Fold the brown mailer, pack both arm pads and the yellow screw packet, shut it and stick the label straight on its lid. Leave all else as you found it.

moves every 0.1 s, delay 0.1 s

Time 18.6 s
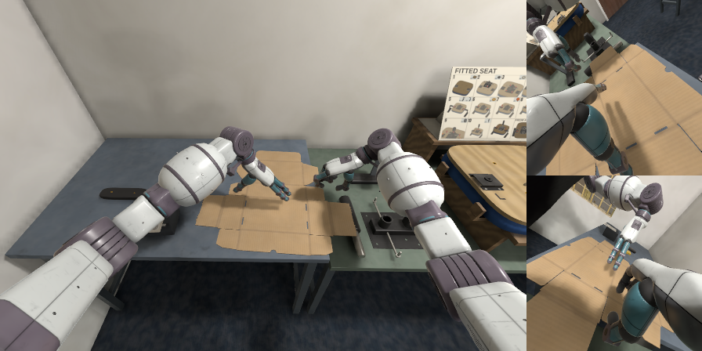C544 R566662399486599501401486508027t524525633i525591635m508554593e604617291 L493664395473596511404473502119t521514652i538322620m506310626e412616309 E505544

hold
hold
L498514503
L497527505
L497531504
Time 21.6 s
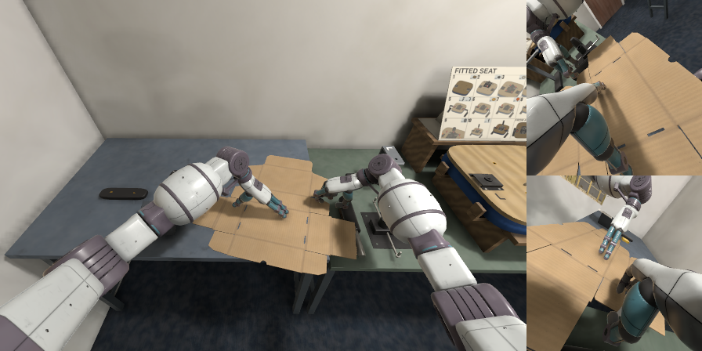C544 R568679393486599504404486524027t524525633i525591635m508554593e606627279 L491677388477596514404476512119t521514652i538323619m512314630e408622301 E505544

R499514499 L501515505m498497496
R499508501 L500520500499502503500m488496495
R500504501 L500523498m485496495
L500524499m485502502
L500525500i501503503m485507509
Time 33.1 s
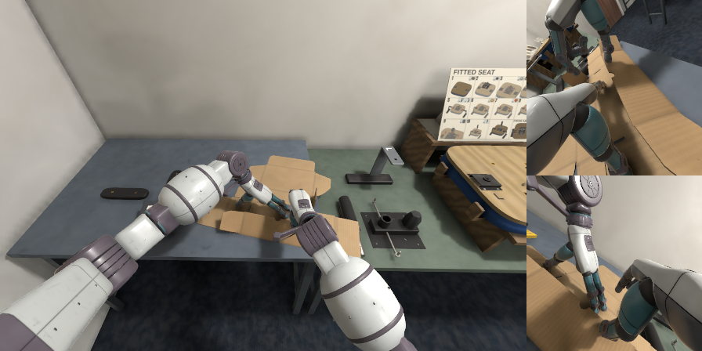C543 R529664374498591541499459591045t527513652i521604653m508554593e591654234 L494683392486598515402484514119t520517650i541321617m511305618e412623304 E505544

Li491504504m491512514
Li490505505m488514516
Lm492514516
Li500509510m499514516
Li507512513m506514516
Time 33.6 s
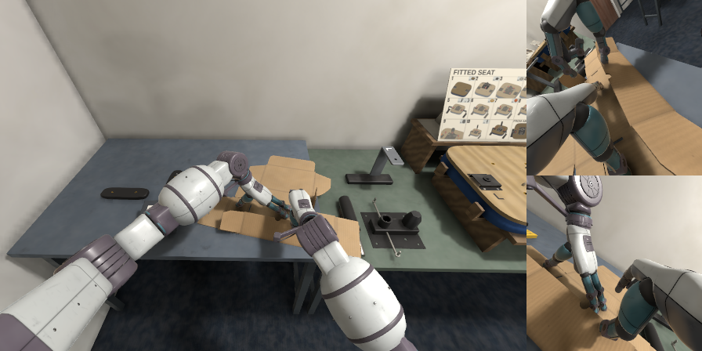C543 R530664374498591541499459591045t527514652i521604653m508554593e591654234 L494683392485598516403483518119t518517650i531320616m499304618e412623304 E505544

hold
R505511505501498499500t496505500
R506503496496495499500t496505500 Li505502502m506507509
R507497486491492498500t496503500 Li508502503m508511513
R506494477489490498500 Li510504505m510511513
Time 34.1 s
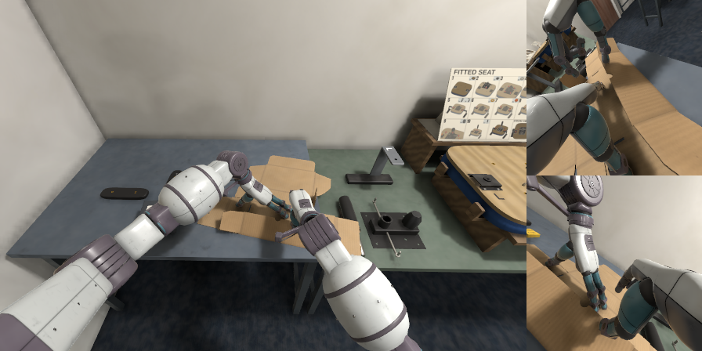C544 R530663372498593538496462593042t527516652i521604653m508554593e594653235 L494683391486598515403483518119t520518650i535321617m504305619e412623303 E505544

R504496472488490498500t497500500 Li509507509m510513515
R503502471487491498500t496499500e529485504 Li507511511m508514516
R502508471487491498500 Li505511511m505514516
R502513472488491498500t496498499
R502513476491492499500
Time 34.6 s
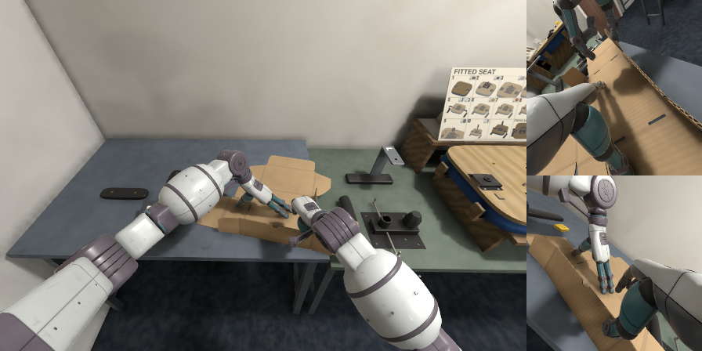C544 R532662357497598517480483596042t522516652i521604653m508554593e608646237 L494683392485598515403483516119t522517651i541321618m510305618e412623303 E505544

R501508487495495499500t500497500
Rt502497500
hold
hold
hold
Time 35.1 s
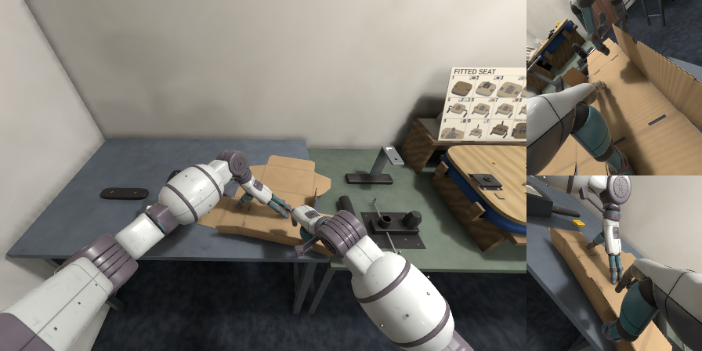C544 R532665350498600509472490596045t521513652i521604653m508554593e613644236 L494683392486598514403484516119t521518650i541322618m510305619e412623303 E505544

hold
R500502501
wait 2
R511511498497500500500
R523520494495500499500
R530523493495500499500
R529521496496500499500
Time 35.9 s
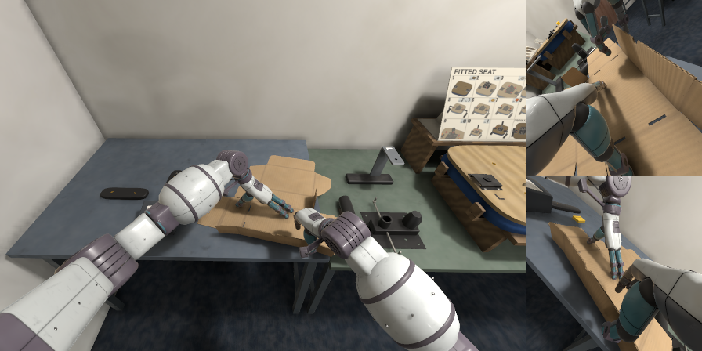C544 R537669348499600506472494596046t521512652i521604653m508554593e616642233 L494683392486598514403484516119t521518650i541322618m510305619e412623303 E505544

R527517504496500499500
R524513512497499499500
R518506520498496500500
R511503522499491500500t497501500
R503500520500483500500t496501500
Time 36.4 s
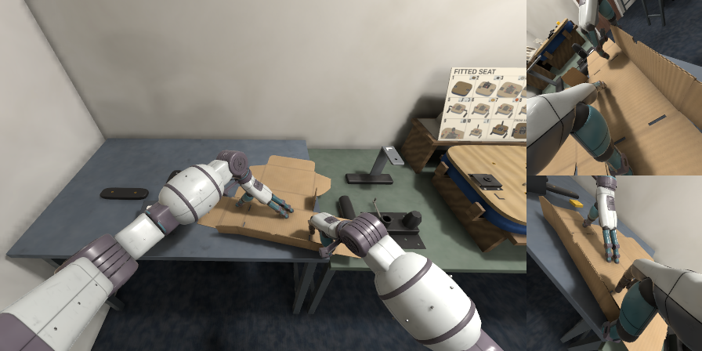C544 R550676350500600500470500595046t521512652i521604653m508554593e623637233 L494683392486598514403484516119t521518650i541322618m510305619e412623303 E505544

R496500516500476500500
R490498514502473499500
R487497512504473498500
R483497510506473497500
R480497509508473497500t499502500
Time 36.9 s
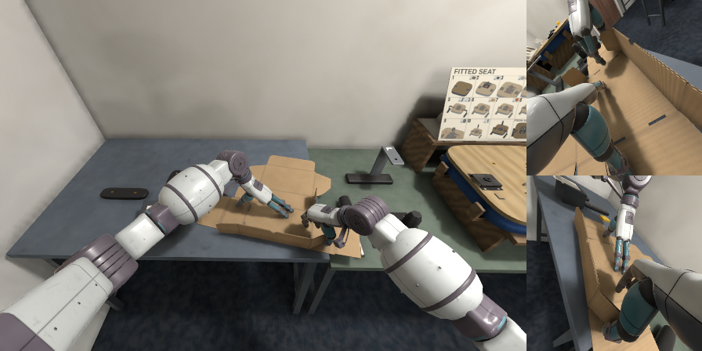C544 R548675358502600504435498576047t519512652i521604653m508554593e630629246 L494683392486598514403484516119t521518650i541322618m510305619e412623303 E505544

R476498508507473497500
R473500507504474496500
R469501506498476498500t500503500
R466503506492479500500
R465504505486488502500
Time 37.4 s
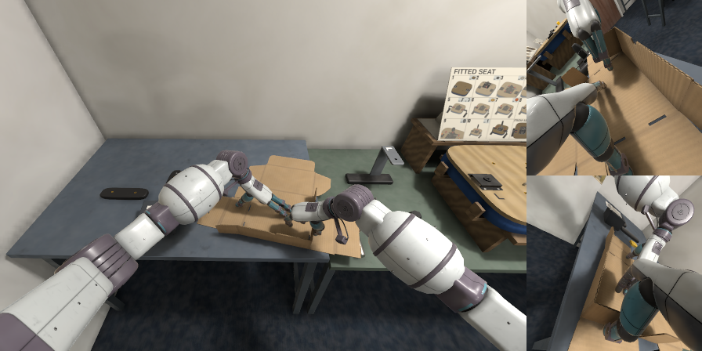C544 R535673362503599514407498538046t518512652i521604653m508554593e628624260 L494683392486598514403484516119t521518650i541322618m510305619e412623303 E505544

R465506503481498504500t499503500
R468508499481510504500t498503500
R473509495484517503500t497502500
R484507494490513501500
hold
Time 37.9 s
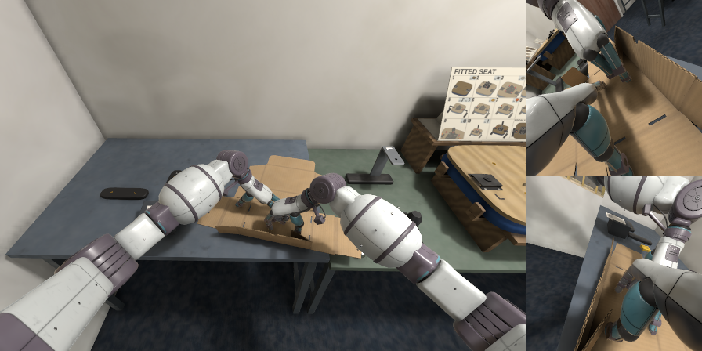C544 R518676360497599486408502539044t516514652i521604653m508554593e614627272 L494683392486598514403484516119t521518650i541322618m510305619e412623303 E505544

hold
Rt501501500
hold
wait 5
Rt500500499
R502500503501500500500
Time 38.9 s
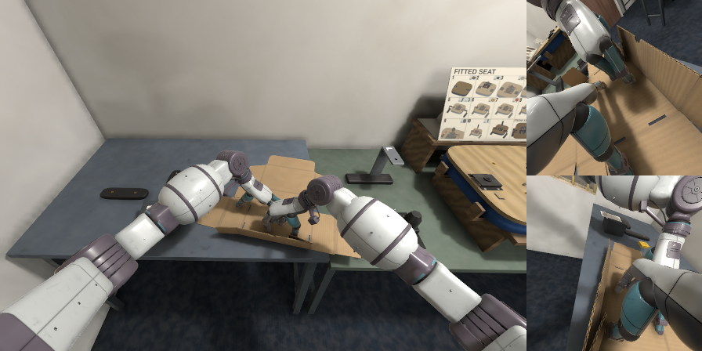C544 R517676359496599483410504543043t514515652i521604653m508554593e613628272 L494683392486598514403484516119t521518650i541322618m510305619e412623303 E505544

R511493508504497500500
R521483512508495499500t501500500
R523473510509495498500
R520468504507497499500t505498501
R517464498506500500500t506498501
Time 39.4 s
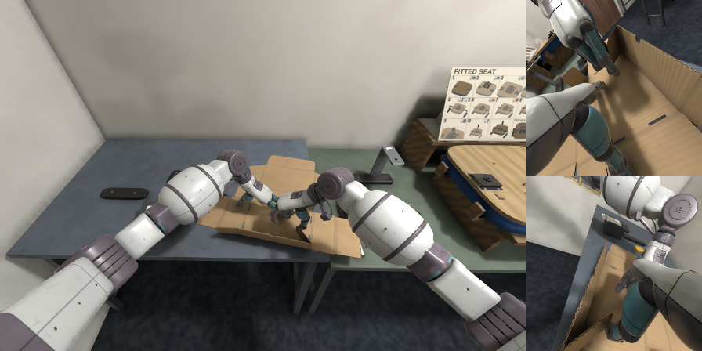C544 R525667363498600495407501538044t515515651i521604653m508554593e618624272 L494683392486598514403484516119t521518650i541322618m510305619e412623303 E505544

R519464494505503502500
R528469488506508507500t503499500
R537478483507512513500
R544489480508514516500t501500500
R545496480508516517500e543485429
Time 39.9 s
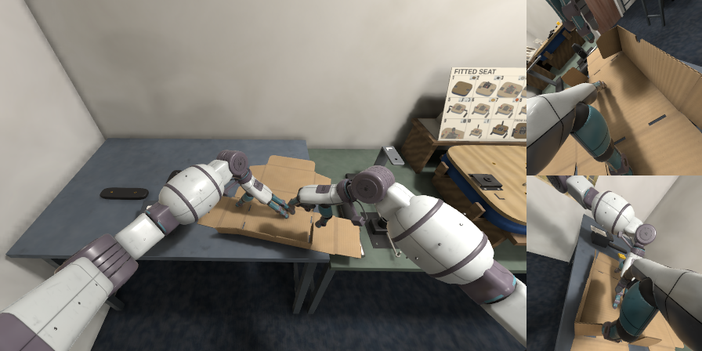C544 R539651357486599508414484548046t521512652i521604653m508554593e634619258 L494683392486598514403484516119t521518650i541322618m510305619e412623303 E505544

R544503480507517515500
R541510481507517512500
R537517482507517510500
R534526483506518507500
R533534484505519504500e503497448
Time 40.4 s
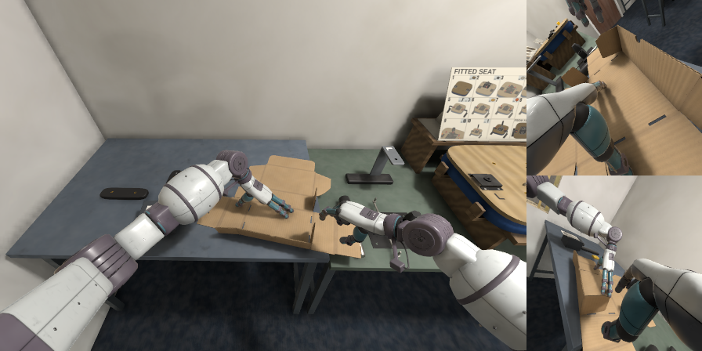C544 R559653347470591528438459567046t522513652i521604653m508554593e651612223 L494683392486598514403484516119t521518650i541322618m510305619e412623303 E505544

R530541484505520501500e493507450
R527540485505519500500e481519450
R517528490503512499500e481520464
R507512497501505499500e489511484
R502505502e495505495
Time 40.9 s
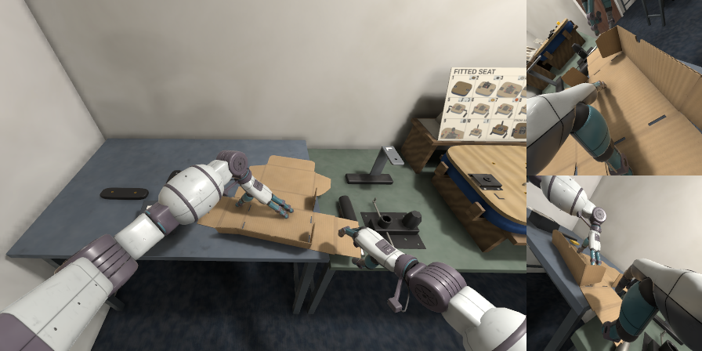C544 R572668340478588542459452578046t522513652i521603653m508554593e647615199 L494683392486598514403484515119t521518650i541322618m509305619e412623303 E505544

Re498503498
hold
hold
R500515502
R500529503
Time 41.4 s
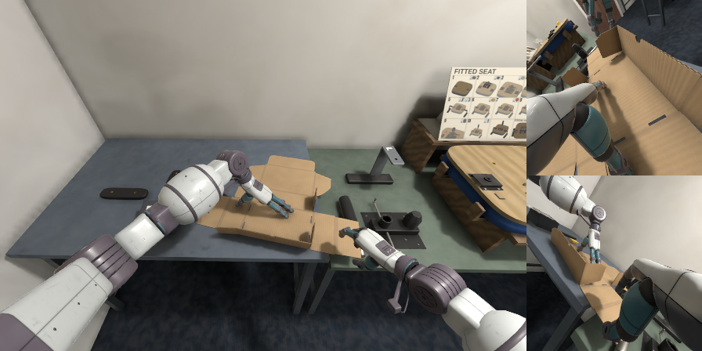C544 R572669340478588542459453578046t522513652i521603653m508554593e646616198 L494683392486598514403484516119t521518650i541322618m510305619e412623303 E505544

R501533505
R502526509
R503516513
R504505517
R504494518
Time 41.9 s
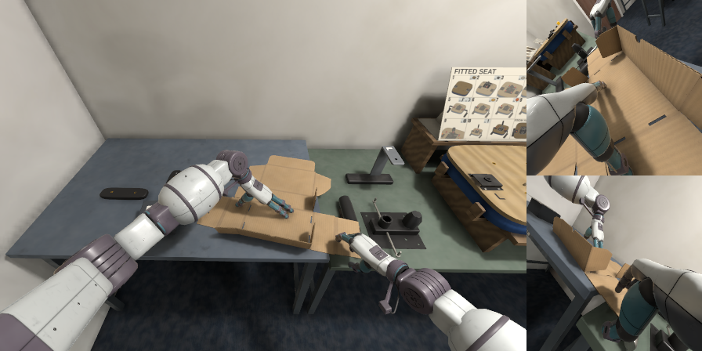C544 R573681344478588542460453578046t522513652i521603653m508554593e645619202 L494683391486598514403484516119t521518650i541322618m510305619e412623303 E505544

R503486518
R500475515
R497467512t498500500
R492463510t497502500
R488464509t497504500
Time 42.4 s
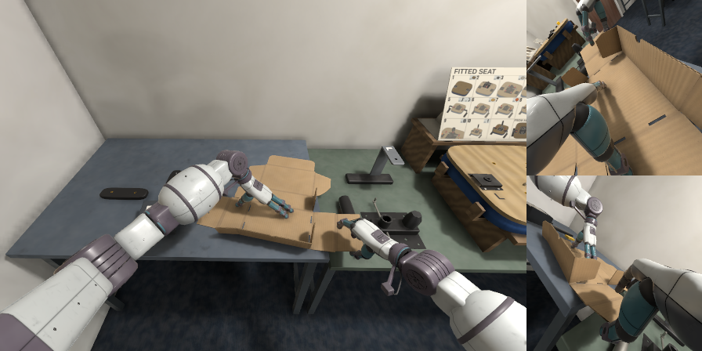C544 R573669350478588542460453579049t524509652i521603653m508554593e646618208 L494683392486598514403484515119t521518650i541322618m509305619e412623303 E505544

R483466508500500500500
R480467509t498505500
R475470510t498506500
R472473510
R469477509t498504500
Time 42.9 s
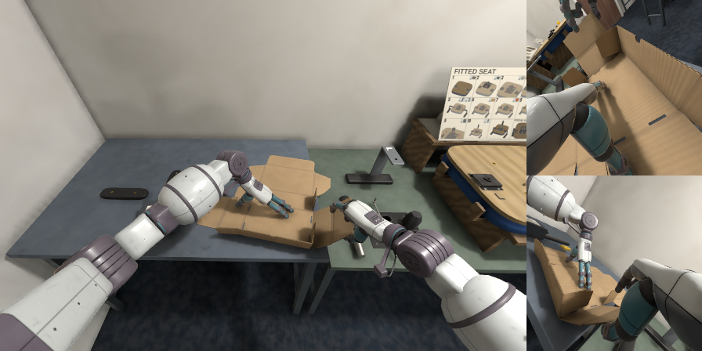C544 R562651354479588542460453579046t522512652i521603653m508554593e642623212 L494683392486598514403484515119t522518650i541322618m509305619e412623303 E505544

R467480510t498503500
R465484511t498503500
R466489510t498502500
R478494507t498502500
hold
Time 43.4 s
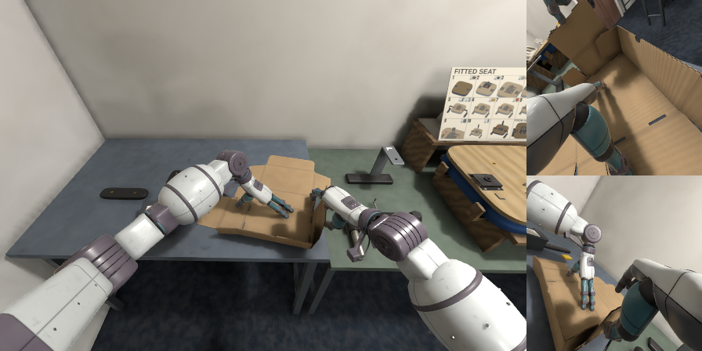C544 R545642357478588542460453578044t518514652i521603653m508554593e630633222 L494683391486598514403484515119t522518650i541322618m509305619e412623303 E505544

R499501502
R503503501t500501500
R515509495
R529515488 L495518497
R533517482 L496508497
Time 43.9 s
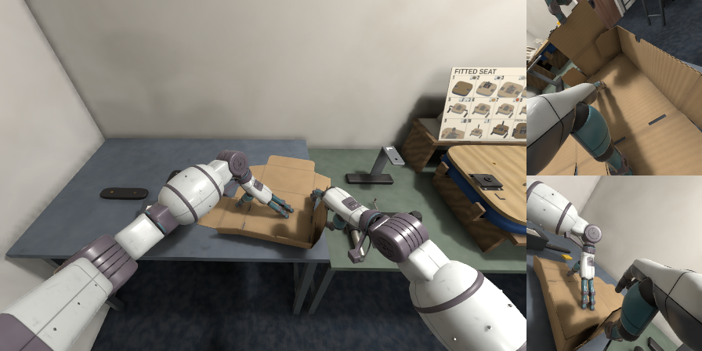C544 R549644356479588542460453578043t516515652i521603653m508554593e631633221 L494683391486598514403484515119t522518650i541322618m509305619e412623303 E505544

R528517478 L497497497
R519516473t501500500 L497487497i495500501m496506508
R514511471499499499500t502499500 L495480497500501508500i490496496m491507508
R513490482494495496500t504498500 L492472497499498503500i490494493m487505505
R515468497489491493500t504498500e539453531 L488467497497495498500i499498498m496500500
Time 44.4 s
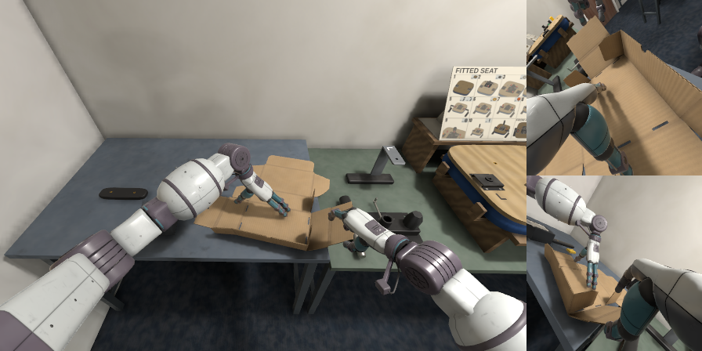C544 R560650342478589541458454578044t518515652i521603653m508554593e642622203 L492675389480597514404477516119t522514652i535323620m504314630e410620303 E505544

R514462511486488491500e528463548 L482466496495493493500i503500500m503496496
R509470516485486490500t502499500e509484554 L476467495493491489500i504501501m506496495
R501480522486484490500e491505560 L472465494493490488500i502499498
R494489527487482489500e476519566 L472465494493489488500i502495494
R489497533487480489500e463525574 L480476495495492491500
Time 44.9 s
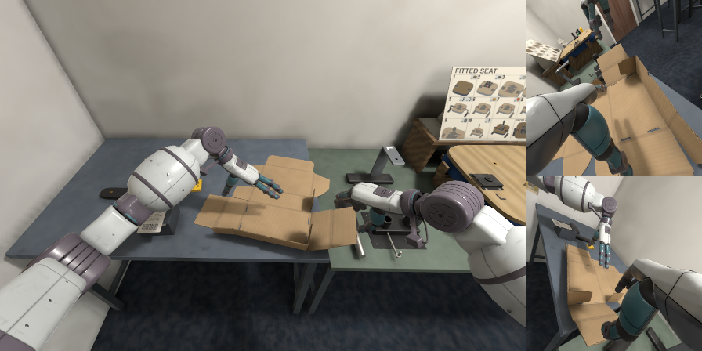C544 R566635348488598516434480573046t522513652i521603653m508554593e652610225 L482655387494600504400494503119t522514652i537324622m506311626e399618300 E505544

R486503537487479488500e455523578
R488505528491485491500e463516558 Li500499498
R493503513496493496500
L500500499
R500499498 Li500497496
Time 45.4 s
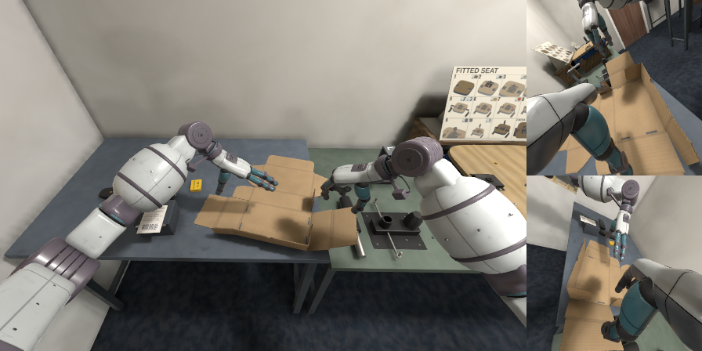C544 R561635359500600500417500556046t522512652i521603653m508554593e636619254 L479651385500600500400500498119t522514652i538323620m506311625e395617296 E505544

R500500499
hold
hold
L500504501
L500504500
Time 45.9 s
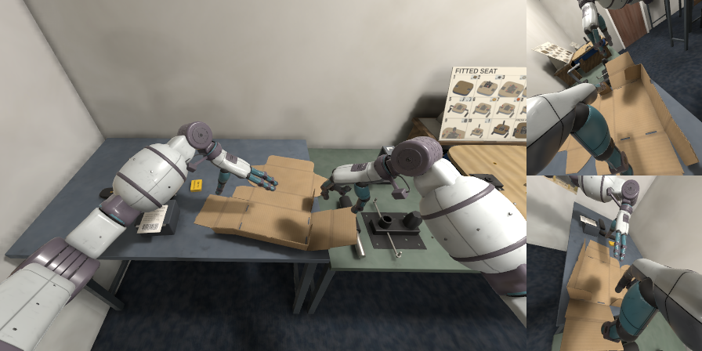C544 R561635359500600501417499556046t522512652i521603653m508554593e635619255 L479651386500600500400500498119t522514652i538321618m506311625e395617297 E505544

hold
hold
hold
hold
Rt500498501i501503501m500500503
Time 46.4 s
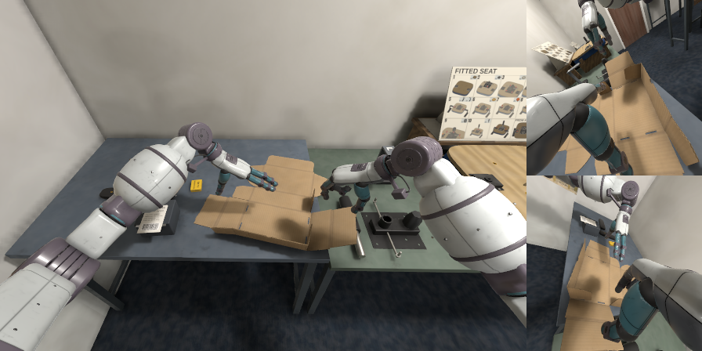C544 R561635360500600501417499556046t522512652i521603653m508554593e635619255 L479651386500600500400500498119t522514652i538321618m506311625e395618297 E505544

Rt500491502i503510502m499502520
Rt500482502i506517502m498525547
Rt500481500i506517501m498554553
Rt500484498i506515499m499565538
Rm499549514
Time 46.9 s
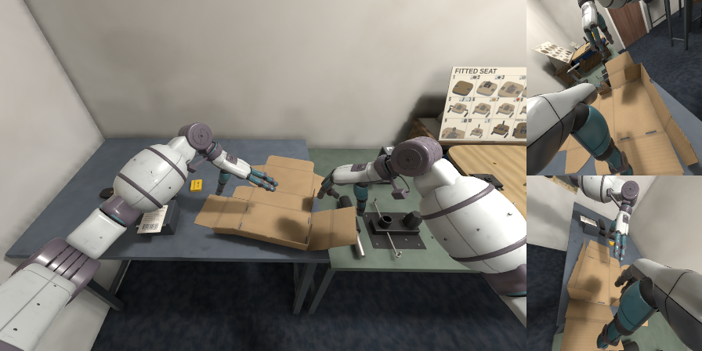C544 R561635360500600501417499556094t522493654i527624655m506591649e635619255 L479651386500600500400500498119t522514652i538321617m506311625e395618297 E505544

Rm500526502
Rm500512499
Rm500505499
Rt500499500
hold
hold
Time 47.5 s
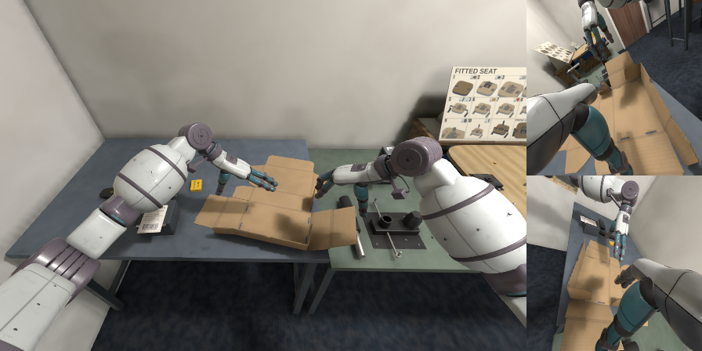C544 R561635360500600501417499556119t522486652i530628654m506630654e635619255 L479651386500600500400500498119t522514652i538321617m506311625e395618297 E505544

Li500499499
Li498504505m500507507
Li492518518m499549529
Li487534528m500607515
Li489536525m502618469
Li492532517m503579444
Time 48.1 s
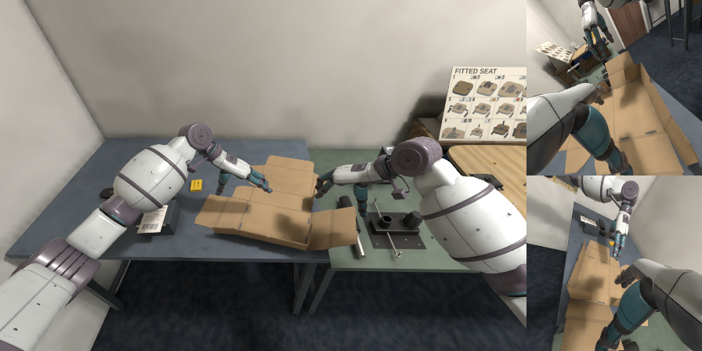C544 R561635360500600501417499556119t521486652i530628654m506630654e635619255 L479651386500600500400500498119t522514652i529338635m505367654e395618297 E505544

Li496519509m502528457
hold
Lm501502492
Lm501500494
hold
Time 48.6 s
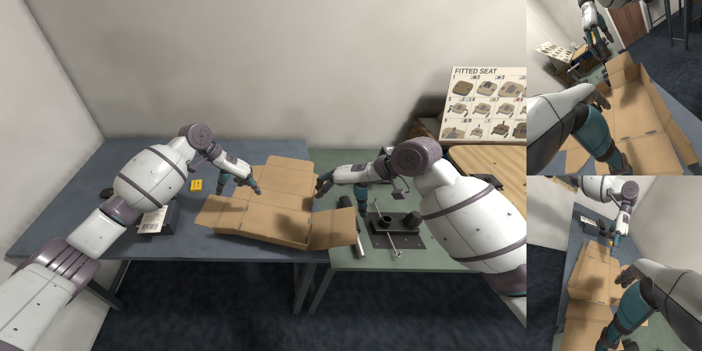C544 R561635360500600501417499556119t521486652i530628654m506630654e635619255 L479651386500600500400500498085t521514652i521370653m508446597e395618297 E505544

B500503497
B501510491
B502518484
B503525479
B504530475
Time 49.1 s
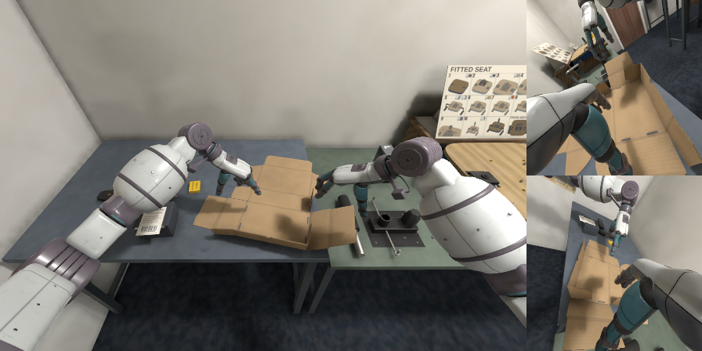C544 R561635360499600501417499556119t521486652i530628654m506630654e634619255 L478651386500600500400500498085t521514652i521371653m509446593e394618297 E505544

B505532472
B505533471
B504532472
B504529474
B503523479
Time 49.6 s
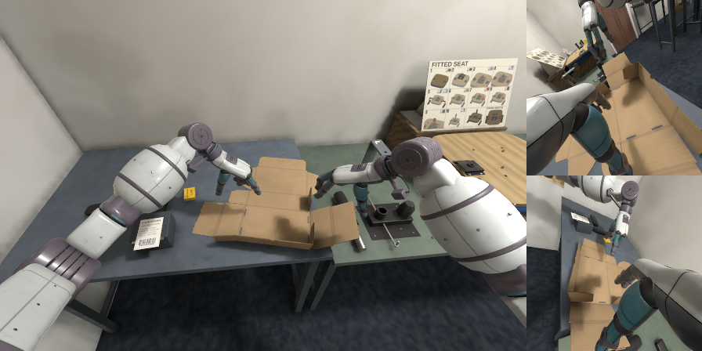C544 R561635359500600501417499556119t521486652i530628654m506630654e635619255 L479652386500600500400500498085t521514652i521371653m509446593e395618297 E505544

B502517485
B501510491
hold
hold
hold
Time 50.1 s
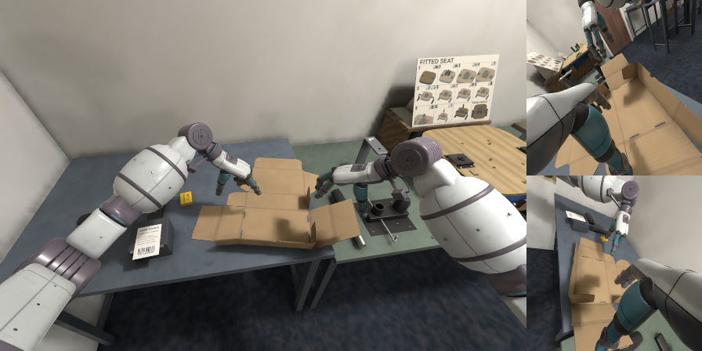C544 R561635359500600500417500556119t521486652i530628654m506630654e636619255 L479652386500600500400500498085t521514652i521371653m509446593e395618297 E505544

hold
hold
hold
hold
hold
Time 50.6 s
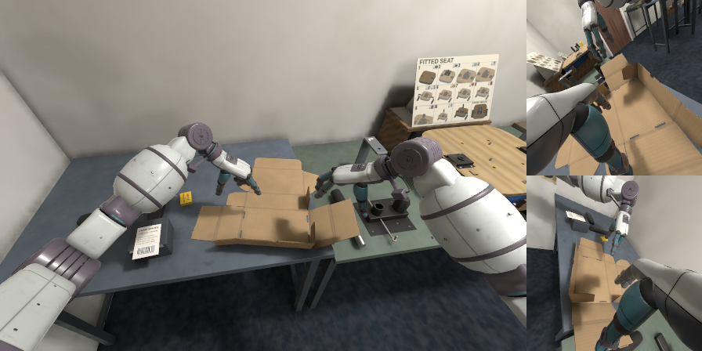C544 R561635360500600500417499556119t521486652i530628654m506630654e635619255 L479652386500600500400500498085t521514652i521371653m509446593e395618297 E505544

R480509510500492500500t500503501i500499500m500498500 L497499489500492500500t500494501i500501500
R459518521500485500500t500507501i500495500m500495500 L493497477500484500500t500490501i500504501
R446522526499481500500t500510501i500493500m500492500 L489497472500481500500t500488501i500507502
R447520526500481499500t500510500i500493499m500490500 L489496473500481499500t500489500i500509501
R451521524500482499500t500510500m500489500 L491497473500481499500t500490500i500511501
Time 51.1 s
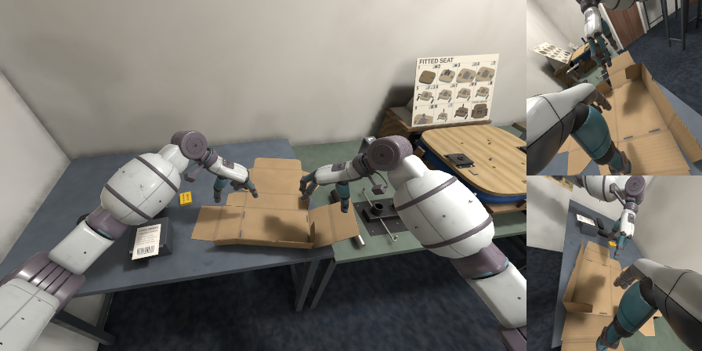C544 R548641366499600500408499540109t522493653i530621656m506625654e625621267 L476650378499600500402499480074t522504653i521374654m509446593e387620288 E505544

R455524522500484500500t500510500i500495499m500489500 L493499472500482500500t500490500i500511500
R463527518501487500500i500493500m500489500 L494499473500483500500t500493500i500510500
R473531513501490500500t500506500i500496500m500495500 L494501474499483500500t500493499i500510500
R484535508501494500500t500505500i500495500m500495500 L495504476499484500500t500494500i500503500
R493538504501497500500i500496500 L497505477500484500500t500483499i501513500m500500497
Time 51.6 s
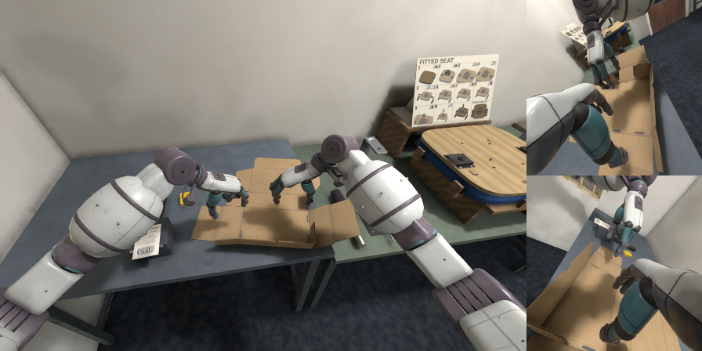C544 R527655377500600500401500514083t522506653i530611655m506609654e607623283 L473650364500600500414500449051t522490653i522392655m509446593e377623272 E505544

R498540500i500496500 L500507478500485500500t500499500i500502500m499500500
R500537499t500507500i500496500m500498500 L500509478500486500500t500496500i500506500m499500500
R500531500t500501500i500499500m500499500 L501511480500487500500t498507499i499497498m500500502
R500526500500500500500 L501513481500487500500
R500521500 L502513481500487500500
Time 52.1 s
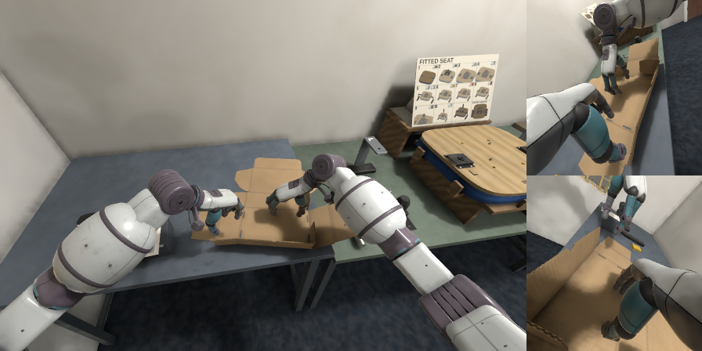C544 R524674378500600500401500511072t522513653i530605655m506606654e602628281 L472654353500600500431500428040t521483653i522400654m508446592e374628259 E505544

R500517500 L503512482500488500500t499502500
R501515499 L502508488500493500500t500501500
Rt499499500
Lt501500500
Rm500501500 Lt501500500
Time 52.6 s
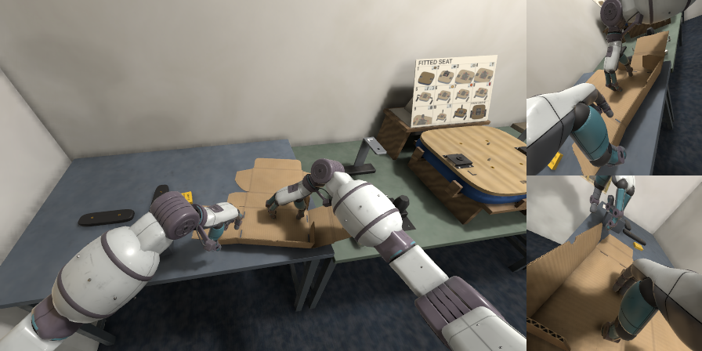C544 R524678380499600500401499511073t521511653i529604654m506605654e600629282 L473659346501600500443500418045t520487652i521397653m509446593e376633251 E505544

Rm499502501
Rt500500501i500503500 Lt501500500
hold
Ri501504501 L501497504
hold
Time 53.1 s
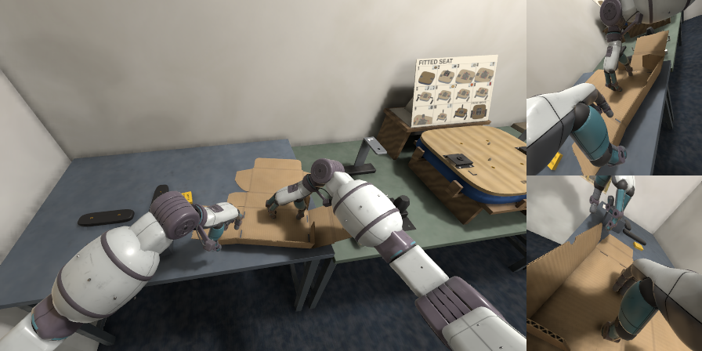C544 R524678379499600500401499511073t521511653i529604654m506605654e601629282 L473659346500600500443500418046t521487652i521397653m509446593e376633251 E505544

Rt501499500m500503501 L501498504
hold
Ri500505500
hold
Rt500498500 L501505504
L502518509
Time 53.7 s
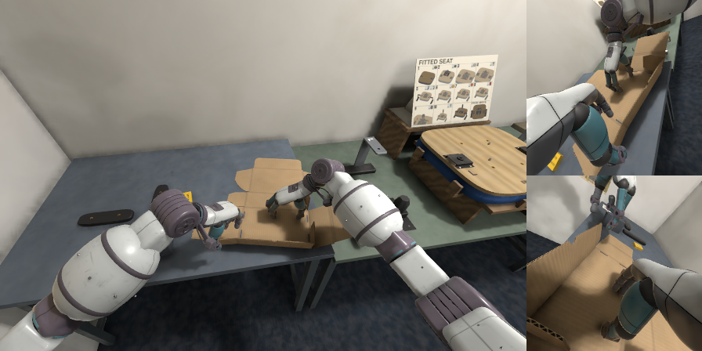C544 R524678379499600500401499511073t521511653i530605655m506606655e601629282 L473658346500600500443500418046t521487652i521397653m509446593e377633251 E505544

L502531513
Rt500497500i500506499 L503536515
L502533517
L499526521
Ri500503500 L497517525501501500500
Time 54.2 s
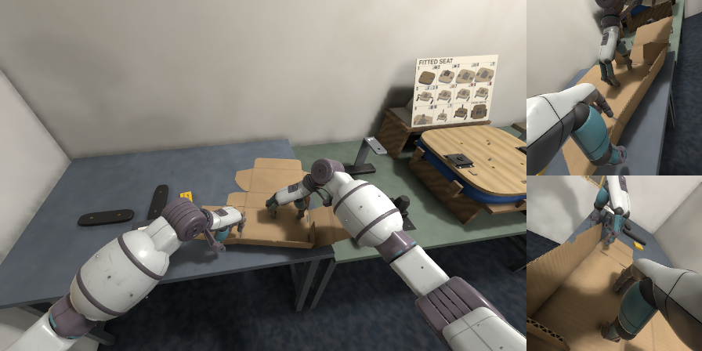C544 R524678379499600500401499511075t521510653i530607654m506605654e601629282 L474672352500600499443500418046t521487652i521397653m509446593e381636251 E505544

L497507528501504500500
L499500527500509500500t496500500
Ri500501501 L504498520500518500500
Rm499503502 L509498513501525500500
L513497509503527500500
